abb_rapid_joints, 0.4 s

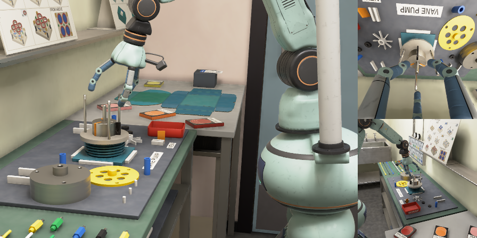R joints -19 11 111 -11 37 -37, 466 140 189, 26 1 -96, 42 90 12, 75, tips 0 -27 151, 29 17 153, -66 38 147. Torso joints 286. Base. Camera 67 1431 465, 17 -95 -24, -98 -18 3
MoveAbsJ [-19.1,11.0,110.7,-11.2,37.4,-37.4], vmax, fine, tool0;
g_MoveTo 74.9;
Set_thumb [0.0,-26.6,151.0];
Set_index [28.8,17.0,152.7];
Set_middle [-66.1,38.3,146.7];
Set_torso [285.9];
Set_base [0.0,0.0,0.0];

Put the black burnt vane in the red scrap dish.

MoveAbsJ [-18.9,16.1,114.1,-13.9,28.9,-34.3], vmax, fine, tool0;
g_MoveTo 64.1;
Set_thumb [0.0,-20.0,146.9];
Set_index [20.6,11.7,149.3];
Set_middle [-66.2,38.4,146.8];
Set_base [-0.2,-0.2,0.0];
